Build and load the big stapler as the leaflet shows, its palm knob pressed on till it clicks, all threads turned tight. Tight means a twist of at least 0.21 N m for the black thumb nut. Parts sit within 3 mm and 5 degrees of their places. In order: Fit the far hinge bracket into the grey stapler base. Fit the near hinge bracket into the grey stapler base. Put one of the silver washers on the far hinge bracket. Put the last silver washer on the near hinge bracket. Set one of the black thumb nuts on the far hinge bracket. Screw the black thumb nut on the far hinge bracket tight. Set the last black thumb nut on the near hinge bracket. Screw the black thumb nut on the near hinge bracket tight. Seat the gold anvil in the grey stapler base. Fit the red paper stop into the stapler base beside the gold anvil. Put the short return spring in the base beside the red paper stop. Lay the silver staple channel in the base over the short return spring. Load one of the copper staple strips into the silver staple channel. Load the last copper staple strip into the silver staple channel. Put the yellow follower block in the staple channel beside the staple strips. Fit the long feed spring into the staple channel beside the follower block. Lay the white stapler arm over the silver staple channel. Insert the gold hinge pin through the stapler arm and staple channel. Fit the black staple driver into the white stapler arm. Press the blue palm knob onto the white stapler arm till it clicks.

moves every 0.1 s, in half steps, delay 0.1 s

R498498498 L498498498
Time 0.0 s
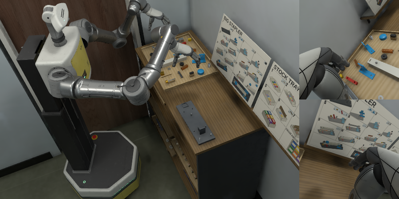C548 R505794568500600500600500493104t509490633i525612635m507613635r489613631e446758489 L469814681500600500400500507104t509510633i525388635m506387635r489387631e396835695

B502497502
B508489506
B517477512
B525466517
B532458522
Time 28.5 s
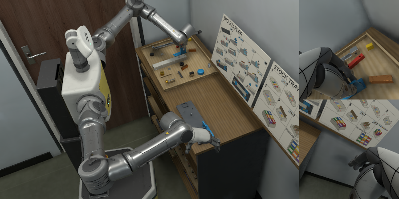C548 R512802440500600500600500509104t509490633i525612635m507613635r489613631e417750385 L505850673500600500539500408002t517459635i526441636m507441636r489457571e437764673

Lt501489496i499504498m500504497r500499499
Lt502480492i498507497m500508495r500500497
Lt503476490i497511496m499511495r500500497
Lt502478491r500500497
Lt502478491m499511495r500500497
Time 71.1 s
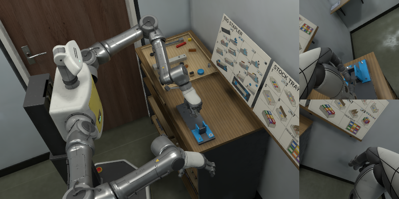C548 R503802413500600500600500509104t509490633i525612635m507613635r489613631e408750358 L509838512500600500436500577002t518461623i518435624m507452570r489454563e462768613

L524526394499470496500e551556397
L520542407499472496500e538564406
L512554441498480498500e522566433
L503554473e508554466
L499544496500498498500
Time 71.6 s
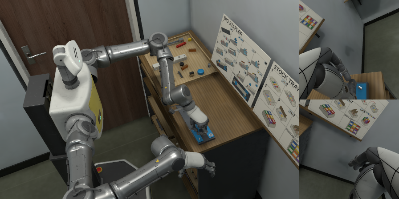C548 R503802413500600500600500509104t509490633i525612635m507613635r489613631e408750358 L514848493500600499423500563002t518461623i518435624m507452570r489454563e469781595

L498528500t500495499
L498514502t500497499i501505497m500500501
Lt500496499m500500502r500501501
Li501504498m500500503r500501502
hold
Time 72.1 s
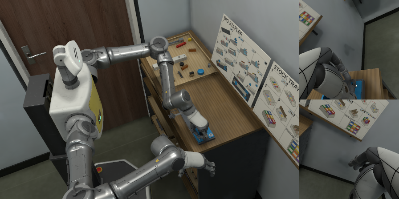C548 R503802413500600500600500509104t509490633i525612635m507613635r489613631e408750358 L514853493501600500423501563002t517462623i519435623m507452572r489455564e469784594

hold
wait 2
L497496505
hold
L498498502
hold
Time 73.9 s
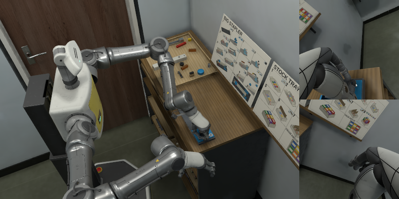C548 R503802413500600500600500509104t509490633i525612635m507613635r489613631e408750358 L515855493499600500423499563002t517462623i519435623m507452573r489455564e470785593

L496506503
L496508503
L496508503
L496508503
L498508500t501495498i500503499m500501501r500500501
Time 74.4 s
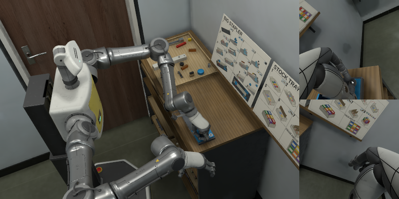C548 R503802413500600500600500509104t509490633i525612635m507613635r489613631e408750358 L515857493499600500423499563002t518462623i519435623m507452573r489455564e469786593

L498506500
hold
hold
hold
Lt500498499i500502499
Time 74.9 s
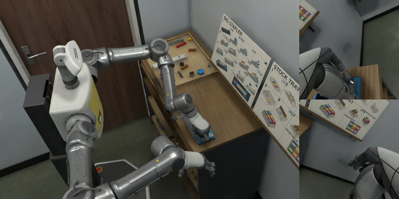C548 R503802413500600500600500509104t509490633i525612635m507613635r489613631e408750358 L515858493499600500423499563001t518462623i518435624m507453574r489455565e469787593

Lt500499500i500501500
Lt500501500i500499500
hold
Lt500502500i500498500
Lt499506500i499495500m500500502r500501503
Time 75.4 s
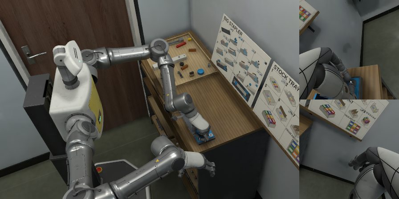C548 R503802413500600500600500509104t509490633i525612635m507613635r489613631e408750358 L515858493499600500423499563004t517463623i518433624m507453574r489455565e469787593

Li499497500r500501504
Li500499500m500500505r500501504
Lt500501500m500500505r500501503
Lm500500502
Lm500500502r500500501
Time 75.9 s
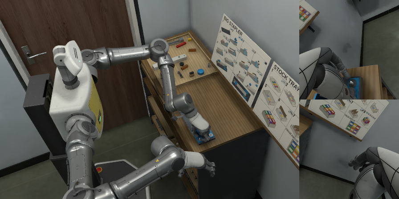C548 R503802413500600500600500509104t509490633i525612635m507613635r489613631e408750358 L515858493499600500423499563009t517468623i518431624m507454580r490457571e469787593

hold
L498492502
L498480502
L498468502
L496460501
L496466501
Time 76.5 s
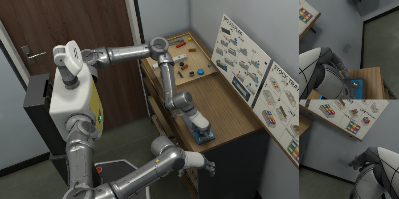C548 R503802413500600500600500509104t509490633i525612635m507613635r489613631e408750358 L515853493499600500423499563009t517468623i518431624m507454580r490457571e470784593

hold
L498496502502500502500
hold
hold
hold
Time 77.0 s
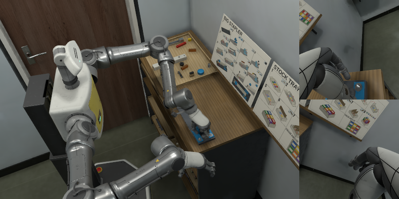C548 R503802413500600500600500509104t509490633i525612635m507613635r489613631e408750358 L515851493498600501423498563009t517468623i518431624m507454580r490457571e470782593

Li500498502
Lt498507506i499489508m499499512
Lt495522512i501475512m498487535
Lt493535510i505465508m499457549
Lt494532503i504473502m499439538
Li506484499m502456517
Lt499509498i504493499m502475503
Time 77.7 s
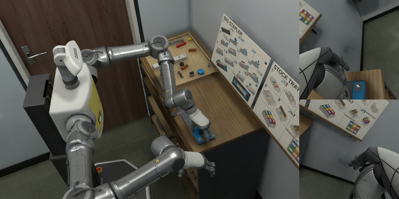C548 R503802413500600500600500509104t509490633i525612635m507613635r489613631e408750358 L515851493498600501423498563090t510504634i522392636m505403635r490457571e470782593

Lm501490500
hold
hold
L497468505t501494500i500503500m500505500e502476500
L497440515500498498500t501491500i500506500m500508500e500454510
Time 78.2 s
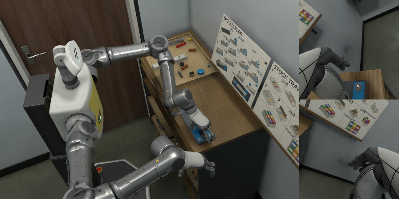C548 R503802413500600500600500509104t509490633i525612635m507613635r489613631e408750358 L515849494498600501423498563102t509508633i525390636m507389635r490457571e470780593

L492432548500490498500t502489500i500508500m500511500e489448541
L485450586498482500500t502490500i500507499m500511500
L483470611498478500500t502490500i500507499m500511500
L485484619500478500500t502490501i500509500m500510500
L483496619500478502500t502490501i500510500m500510500e452488586
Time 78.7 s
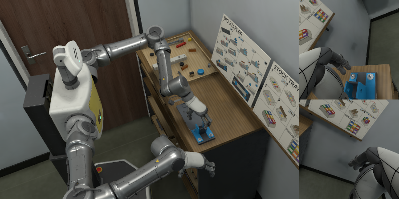C548 R503802413500600500600500509104t509490633i525612635m507613635r489613631e408750358 L513838511499600500415500553073t512493633i525402635m507405635r490457571e463773611

L482498617500478502500t502489500i500510500m500511500
L482500617502478500500t502491500i500510500m500511500
L483500619502478500500t501493500i500511500m500505500
L483500621500476500500t500498500i500505500m500504500
L483500619500476502500t500498500i500505500e433488567
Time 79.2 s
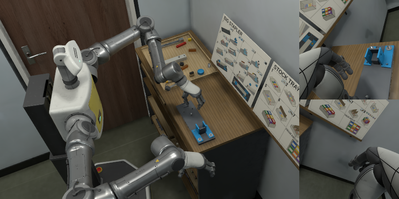C548 R503802413500600500600500509104t509490633i525612635m507613635r489613631e408750358 L509838541499600500407500536044t514479634i525419636m507419635r490457571e447771633

L483500619500478502500i500501500e431480559
L484498617500478500500t500494499i500504499m500503499r500500497e429482555
L482498617502478500500t500499500i500501500m500501500r500500501e426484554
L482500617502478500500t500497500i500502500m500502500r500500501e427482548
L484500617500478500500t500502501i501499501m500499501
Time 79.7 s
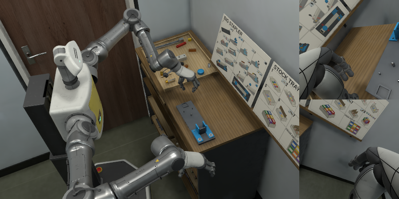C548 R503802413500600500600500509104t509490633i525612635m507613635r489613631e408750358 L505838571499600500401499516037t514476634i525422635m507423635r490457571e428767648

L483500619500478500500
L482498617500478500500t500502500i500499500
L482500617502478500500
L484500617502478500500
L484498617500476500500
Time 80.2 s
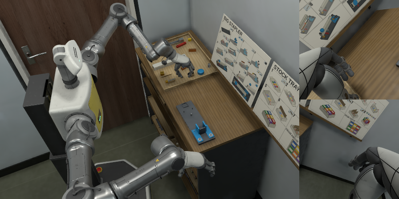C548 R503802413500600500600500509104t509490633i525612635m507613635r489613631e408750358 L501838601500600500400500497039t514477634i525421636m507422636r490457571e408762657

L484498617500476500500e447478512
L482500617502478500500e451478509
L482504615502478500500e455486508
L484512613500478500500e463494507
L486532604500478500500e480502504
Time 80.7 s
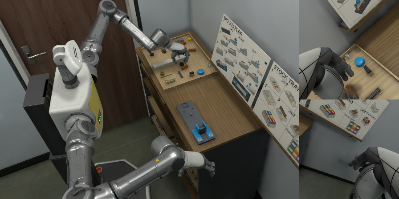C548 R503802413500600500600500509104t509490633i525612635m507613635r489613631e408750358 L498839631500600499403500477039t514477634i525421635m507422636r489457571e395758659

L487548588502480500500
L490556557502486500500
L494550525502492500500
L497530507
hold
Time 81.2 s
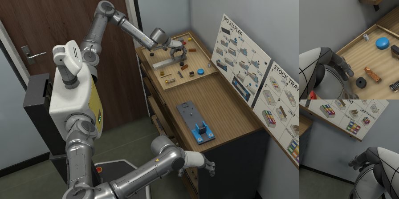C548 R503802413500600500600500509104t509490633i525612635m507613635r489613631e408750358 L496851646500600500406499465039t514477634i525421635m507422636r489457571e395762660

hold
hold
hold
hold
L500498498
hold
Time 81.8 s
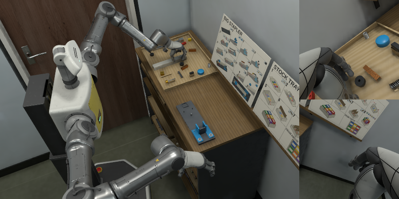C548 R503802413500600500600500509104t509490633i525612635m507613635r489613631e408750358 L496851647500600500406500465039t514477634i525421635m507422636r490457571e395762660

hold
L498498498
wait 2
L509504494
L521510490
L522522488
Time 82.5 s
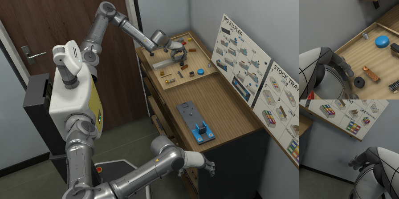C548 R503802413500600500600500509104t509490633i525612635m507613635r489613631e408750358 L499853645500600500406500465039t514477634i525421635m507422636r489457571e397763660

L517528491500498498500
L507530495
L500524498
L498512500
L498504500
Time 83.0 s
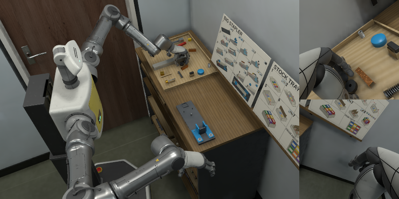C548 R503802413500600500600500509104t509490633i525612635m507613635r489613631e408750358 L501859644500600500407500464039t514477634i525421635m507422636r489457571e400768659

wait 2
Lt500498500i500502500m500502500
Lt501495500i500505500m500505500
Lt501495500i500505500m500505500
Lt501495500i500505500m500505500
Lt501496500i500505500m500505500
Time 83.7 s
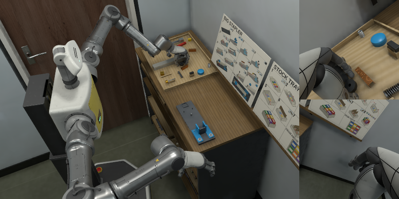C548 R503802413500600500600500509104t509490633i525612635m507613635r489613631e408750358 L501859644500600500407500464030t515473634i525426635m506427636r489457571e400768659

Lt501496500i500505500m500505500
Lt501496500i500505500m500505500
Lt501496500i500505500m500506500
Lt500501500i500503500m500500499
Lt501493498i500503499m500503498r500500499
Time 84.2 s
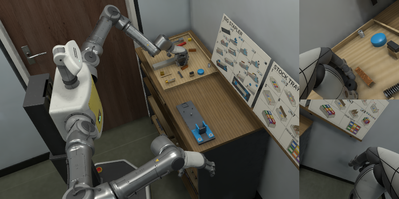C548 R503802413500600500600500509104t509490633i525612635m507613635r489613631e408750358 L501859644500600500407500464022t515471635i526433636m506432636r490457571e400768659

Lt501485496i499505498m500505497r500500497
Lt502480494i499507497m500508497
Lt502482495r500500497
Lt501483495i499509497m500509497r500500497
Lt501484495r500500497
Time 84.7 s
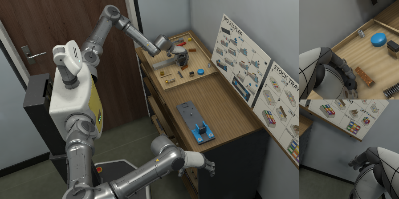C548 R503802413500600500600500509104t509490633i525612635m507613635r489613631e408750358 L501859644500600500407500464019t516468634i526433635m507432635r490457568e400768659

Lt501484496r500500497
Lt501484496r500499497
L498494500t501483496r500499497
L498476500t501483495r500499497
L499450496t502483495
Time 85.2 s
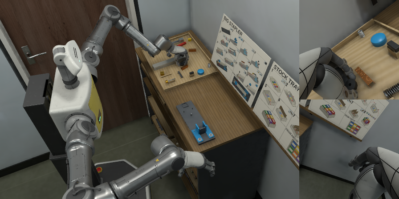C548 R503802413500600500600500509104t509490633i525612635m507613635r489613631e408750358 L501858644500600500407500464019t515468634i526433635m507433635r489455562e400767659

L503424481500496500500t502483495r499499498
L505410460500492500500t502483495r499498499
L512422431500490500500t502483495
L518444405500488500500t502483495e547494488
L523472388500488502500t502483495e572506481
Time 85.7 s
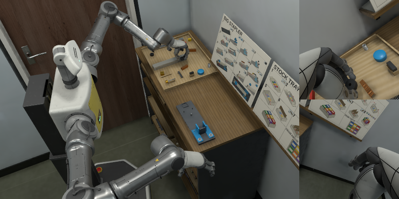C548 R502802413500600500600500509104t509490633i525612635m507613635r489613631e408750358 L502841634501600500409501459019t515468634i526433635m507433635r489453560e402761658

L524486384502488502500t502483495e585514475
L522496382502488500500
L520498383500488500500
L520498385500488500500
L522498382500488500500e598524448
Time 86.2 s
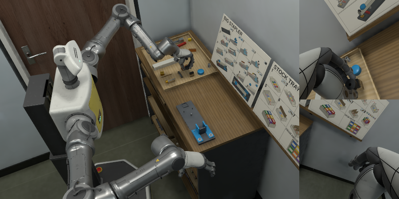C548 R503802413500600500600500509104t509490633i525612635m507613635r489613631e408750358 L509838602501600501415501448019t515468634i526433635m507433635r489453560e424767650

L522498382500488500500e600518437
L522498384500488500500
L522498384500488500500
L522500384500490500500
L522498384500488500500e589516407
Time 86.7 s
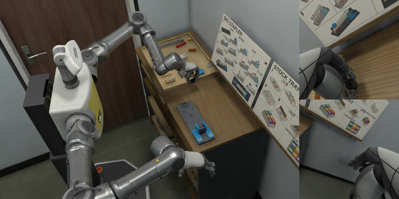C548 R503802413500600500600500509104t509490633i525612635m507613635r489613631e408750358 L514838575501600501420501439019t515468634i526433635m507433635r489453560e448773632

L522498384500488500500e583508398
L520498385500488500500
L520498387500488500500
L520498387500488498500
L520498387500488498500e550508383
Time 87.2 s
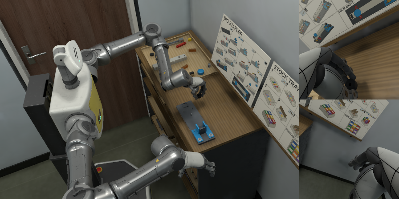C548 R503802413500600500600500509104t509490633i525612635m507613635r489613631e408750358 L520838545500600501427501431019t515468634i526433635m507433635r489453560e466776605

L520498385500488498500e544480374
L522496386500488498500e536478372
L522496386500490498500e527494369
L519506389500490500500e519514367
L519512391500488498500e507518369
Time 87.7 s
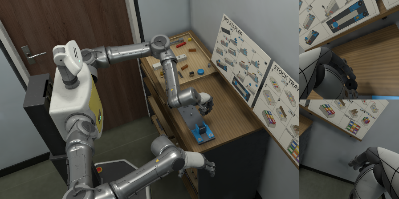C548 R503802413500600500600500509104t509490633i525612635m507613635r489613631e408750358 L526838515500600502435501424019t515468634i526433635m507433635r489453560e474774572

L517526401500488498500e497506372
L512538433e495508403
L507544468e494518446
L501542494498500498500
L498528502
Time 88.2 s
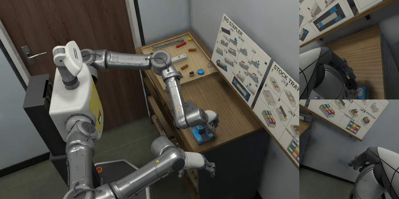C548 R503802412500600500600500509104t509490633i525612635m507613635r489613631e408750358 L530847496500600502440502420019t515468634i526433635m507433635r489453560e473777552

L497514505
hold
L498498502
L498498502
hold
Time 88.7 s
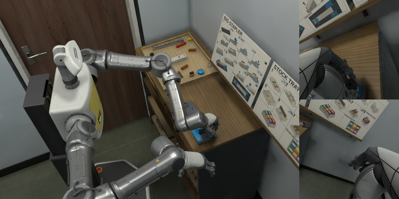C548 R503802413500600500600500509104t509490633i525612635m507613635r489613631e408750358 L530850496501600502440502420019t515468634i526433635m507433635r489453560e473779552

L497500505
L495500505
L495502505502500498500
hold
hold
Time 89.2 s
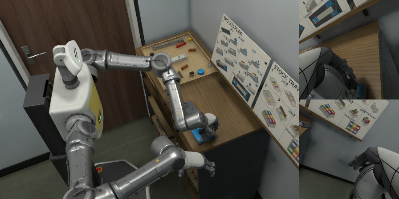C548 R503802413500600500600500509104t509490633i525612635m507613635r489613631e408750358 L530851497501600502440503420019t515468634i526433635m507433635r489453560e473779553

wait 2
L496498503
L494498503
hold
L496496503
hold
